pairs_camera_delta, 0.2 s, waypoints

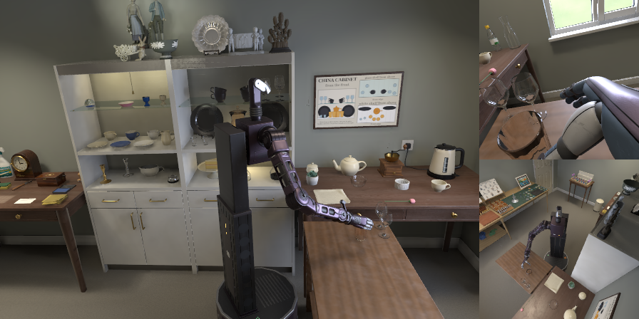R 645 328 1762, 38 31 87, 90 10 -42, 81, tips 13 -13 102, 18 91 103, 4 91 104, -11 92 101, -23 89 85. Base. Camera 1790, -6 -94 -35

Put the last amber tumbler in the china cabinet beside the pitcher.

position x=+14 y=+10 z=+34 rotation rx=-0.7 ry=-0.2 rz=+0.4 thumb thumb_x=+0 thumb_y=+0 thumb_z=+0 index index_x=+0 index_y=+0 index_z=+0 middle middle_x=+0 middle_y=-1 middle_z=+0 ring ring_x=+0 ring_y=+0 ring_z=+0 little little_x=+0 little_y=+1 little_z=-1 | base forward=+0 left=-1 turn_left=+0.0
